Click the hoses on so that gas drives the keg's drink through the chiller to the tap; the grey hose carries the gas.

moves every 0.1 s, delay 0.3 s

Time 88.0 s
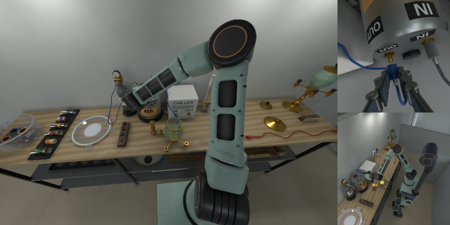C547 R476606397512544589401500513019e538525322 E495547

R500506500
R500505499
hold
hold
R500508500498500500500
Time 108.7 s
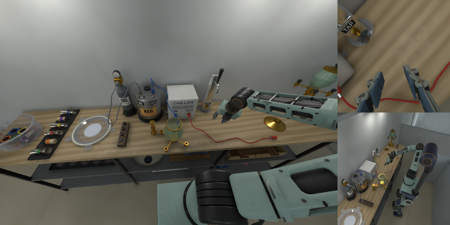C547 R587640364508592538587512452044e608539262 E495547

R554504489501518497500e500500491
R555503488501517497500e501502493
R554503488501517497500e502503495
R554503489501517497500e503504497
R554504489501517497500e503505500
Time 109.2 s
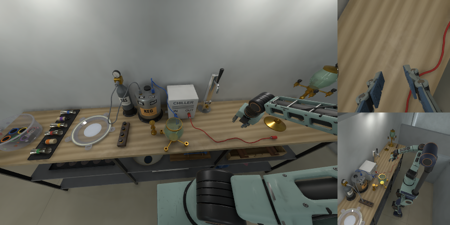C547 R617642358524591534567510427044e608540256 E495547

R554503489501517497500e504506502
R553502489502517497500e505507503
R553503489502517497500e506509505
R554503489501517497500e507511507
R552503489501517497500e507512509
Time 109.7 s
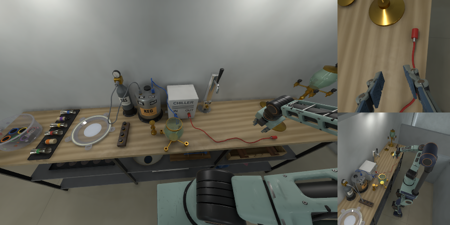C547 R644644353536589527543509410044e610543256 E495547

R546503491501515498500e506512510
R537502492501512498500e505510509
R520500496e503505505
R506499499500502498500e501501502
Re500500501
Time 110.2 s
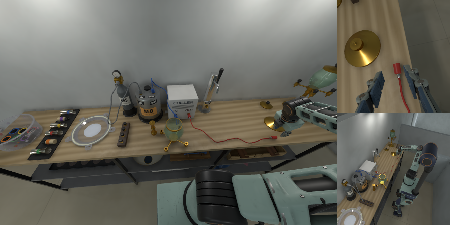C547 R673646347546587515513510401044e614550260 E495547

hold
R500503501
R499517502
R499531504501499500500
R498533505
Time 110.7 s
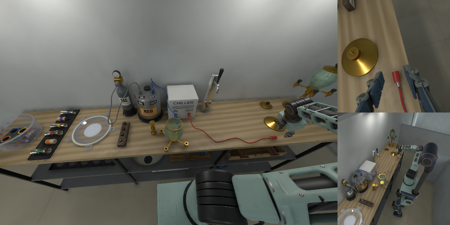C547 R674646347548587514511510401044e614551261 E495547

R498527503e507518506
R499521503500499500500e505514504
R499518502e504511504
R499513502
R499510501
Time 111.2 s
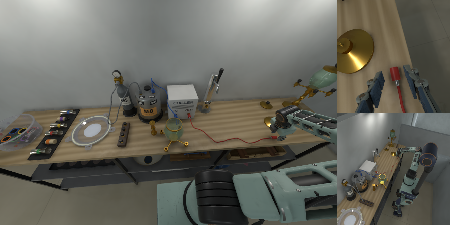C547 R673660348548587515512510401044e617557264 E495547

R500506501
hold
hold
R500501500500500500490
R500500499501500500460
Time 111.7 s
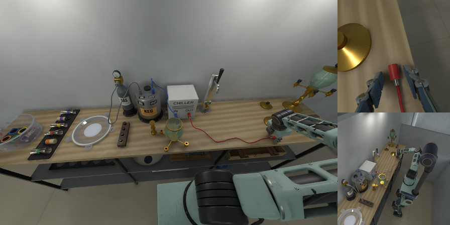C547 R673665349548587515513510401044e619561266 E495547

R500500499501500500460
R500500500500500500463
hold
hold
hold
R499497500500499501500
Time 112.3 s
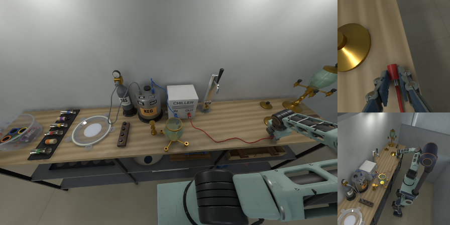C547 R673665349548587515512510401020e618561266 E495547

R495485502501497501500
R489474504501494501500
R475472509502489503500e493482484
R461476515502484505500e494485481
R456479516503482504500e494487483
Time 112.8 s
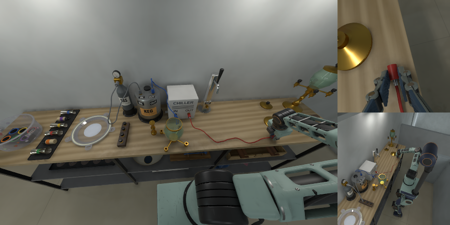C547 R672663349547587517515511402019e617559264 E495547

R455479517503482504500e494488484
R454479517503482505500e495491486
R454479518503481506500e496495487
R455479517503481505500e498499488
R454479517503482505500e500502490
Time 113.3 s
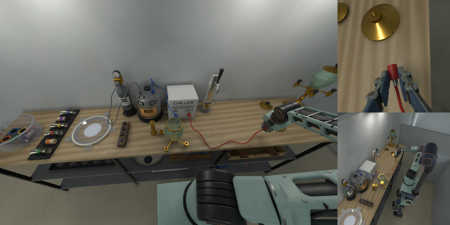C547 R650648357533588534543518412019e613549254 E495547

R454480518503482505500e502505493
R454482518503481505500e504509496
R454487519503481505500e506513501
R453493521503482505500e508516507
R455500522503482504500e511522512
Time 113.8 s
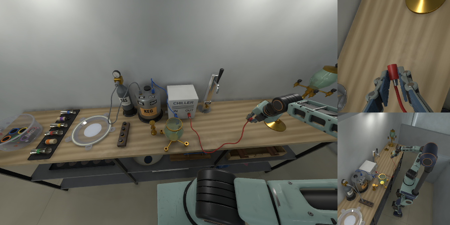C547 R628637366514587546567526430019e613549250 E495547

R459507522503482504500
R463514521503482505500
R466519521503482505500
R468523520503482504500e511539521
R469526520503482504500e509543523
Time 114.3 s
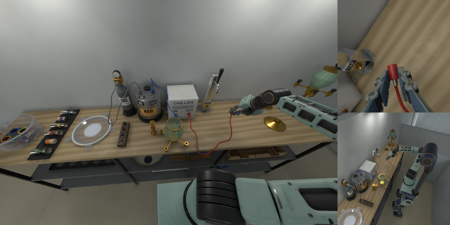C547 R603634377490585552584535459019e617558255 E495547

R471526519503483504500
R472526518503483504500
R476521515503486503500
R482516512502489502500
R490509506501494501500
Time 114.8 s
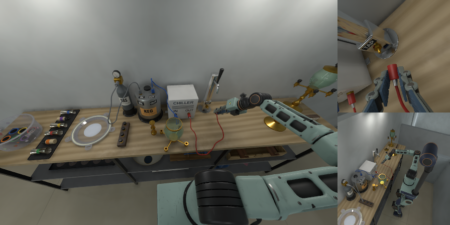C547 R586646388466580549589544491019e622579268 E495547

R497503502
hold
hold
hold
hold
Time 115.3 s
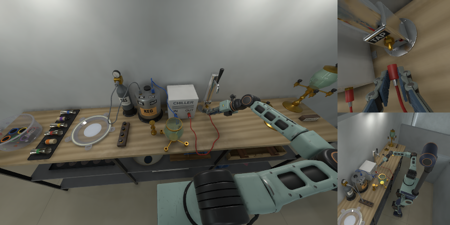C547 R577653393455577545588547508019e622589276 E495547

R501499500
hold
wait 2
R502499505
R503497509
R503497511e498503511
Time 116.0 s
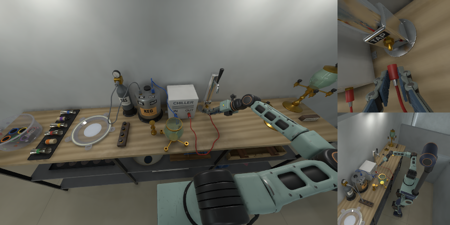C547 R578653393455577545588547507019e622589276 E495547

R504497511e498504510
R502499510500500500500
R500500508
R499500506
R499501505
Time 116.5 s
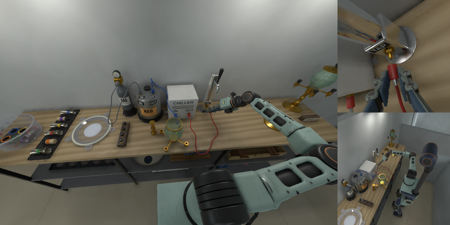C547 R580652398455577545588547508019e621590280 E495547

R499501505
R500501505
R500500506
R499500506
R499499505
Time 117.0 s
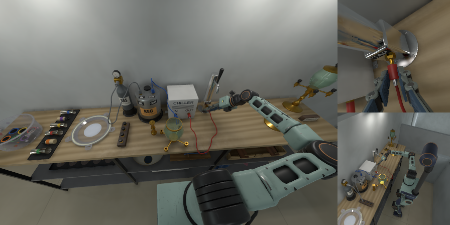C547 R579652401455577545588547508019e620590283 E495547

hold
hold
R499499507
R499499511503501500500
R499499512
R499499512503502501500
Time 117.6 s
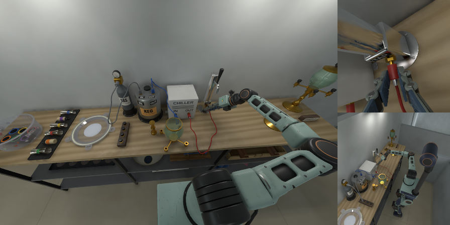C547 R579652403455578544588547507019e619590286 E495547

R499499514503502501500
R499498515
R499498516
R499498515504502500500
R499498515505502500500
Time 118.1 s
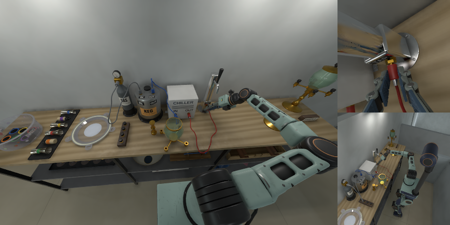C547 R579652405455577544588547507019e619590289 E495547

R498498516
hold
hold
R499498511
R499498506503501500500e502504495
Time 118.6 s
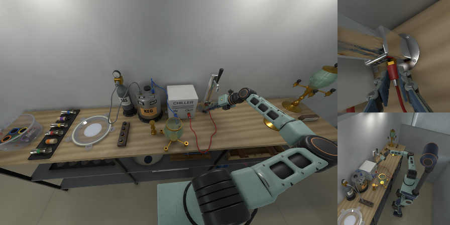C547 R579653406455578544588547507019e619590289 E495547

R499498501
R500499497501500500500
hold
R499498497
hold
hold
